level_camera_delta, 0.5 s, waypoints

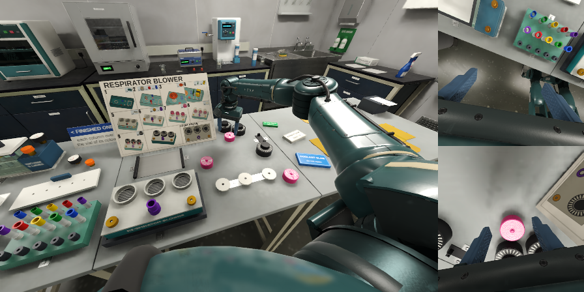R 41 405 575, -1 100 0, -92 -1 40, 69. L -531 212 41, 0 100 0, 90 0 43, 110. Base. Head -26 41. Camera 477, 0 66 75, 100 0 0

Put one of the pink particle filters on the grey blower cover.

R515515525501500499500 L500499500 B500500500 E504499
